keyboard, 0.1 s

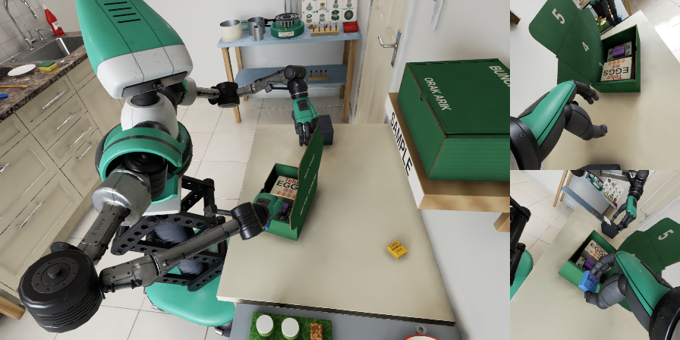R -48 664 493, 4 99 15, 31 -15 94, 35, tips 15 20 124, 23 70 125, 6 70 126, -10 43 56, -22 42 51. L 93 642 833, 0 100 1, -19 -1 98, 54, tips 15 -12 125, 24 -81 126, 7 -81 125, -10 -40 66, -22 -39 59. Base. Camera 784, -8 69 72, 99 11 0

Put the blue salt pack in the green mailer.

R> d10 f1 w22 x15
